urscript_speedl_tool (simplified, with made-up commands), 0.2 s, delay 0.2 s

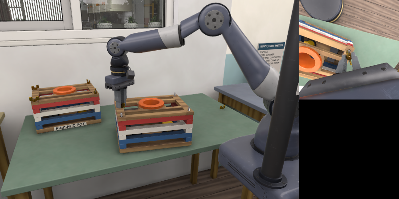R -113 328 846, 0 100 0, -63 0 -78, 17. Base. Camera 549, 0 34 94, 100 0 0

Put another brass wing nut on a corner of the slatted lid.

speedl(in_tool([0.002, 0.000, 0.024, 0.00, 0.00, 0.00]), a=5)
rq_move(225)
set_base([0.000, 0.000, 0.00])
